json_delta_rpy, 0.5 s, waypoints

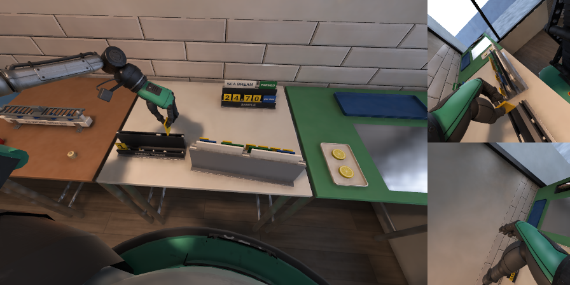R 336 -362 605, 66 75 6, 75 -63 -20, 96, tips 15 -12 123, 21 106 124, 4 106 125, -13 107 122, -28 104 102. L 426 280 183, 1 1 -100, -14 99 1, 1, tips 15 -38 125, 24 -54 125, 6 -54 126, -10 -42 56, -22 -41 51. Base. Head 15 53. Camera 72 20 612, 58 16 -80, 26 -97 0

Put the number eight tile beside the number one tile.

{"right": {"position": {"x": 0.2, "y": -0.3, "z": -0.1}, "rotation": {"roll": 0.0, "pitch": 0.1, "yaw": 0.0}}, "left": {"position": {"x": -23.6, "y": 68.1, "z": -19.0}, "rotation": {"roll": -0.7, "pitch": 0.0, "yaw": -39.0}, "grip": 0.00, "thumb": {"thumb_x": 0.9, "thumb_y": -9.7, "thumb_z": -3.1}, "index": {"index_x": -0.9, "index_y": 4.0, "index_z": -1.5}, "middle": {"middle_x": -0.8, "middle_y": 5.3, "middle_z": -2.8}, "ring": {"ring_x": -0.3, "ring_y": 0.6, "ring_z": 0.1}, "little": {"little_x": 0.8, "little_y": 0.8, "little_z": 0.8}}, "base": {"forward": 0.1, "left": 0.0, "turn_left": 0.0}, "head": {"pan": -0.6, "tilt": -0.9}}
